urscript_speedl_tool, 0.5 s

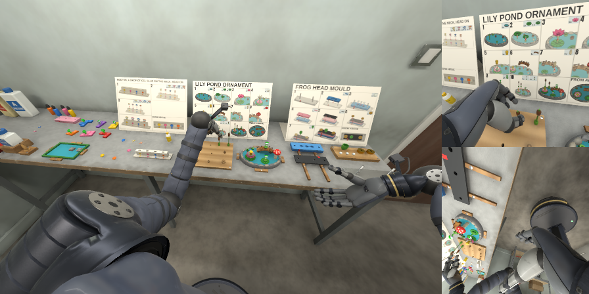R 341 418 296, -92 4 39, 0 99 -11, 96, tips 15 -12 123, 21 106 124, 4 106 125, -13 107 122, -28 104 102. L -11 457 607, 46 86 20, 40 0 -92, 15, tips 15 -26 125, 15 -68 126, 7 -44 74, -10 -40 66, -21 -39 60. Base. Head 35 42. Camera 548, 0 67 74, 100 0 0

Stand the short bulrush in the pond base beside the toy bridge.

speedl(in_tool([0.000, 0.000, 0.000, 0.00, 0.00, 0.00]), a=5) # right
rq_move(0) # right
set_thumb([0.000, 0.000, 0.000]) # right
set_index([0.000, 0.000, 0.000]) # right
set_middle([0.000, 0.000, 0.000]) # right
set_ring([0.000, 0.000, 0.000]) # right
set_little([0.000, 0.000, 0.000]) # right
speedl(in_tool([-0.026, 0.000, 0.045, 0.00, 0.00, 0.00]), a=5) # left
rq_move(217) # left
set_thumb([0.000, 0.000, 0.000]) # left
set_index([0.000, 0.000, 0.000]) # left
set_middle([0.000, 0.000, 0.000]) # left
set_ring([0.000, 0.000, 0.000]) # left
set_little([0.000, 0.000, 0.000]) # left
set_base([0.000, 0.000, 0.000])
set_head([0.00, 0.00])
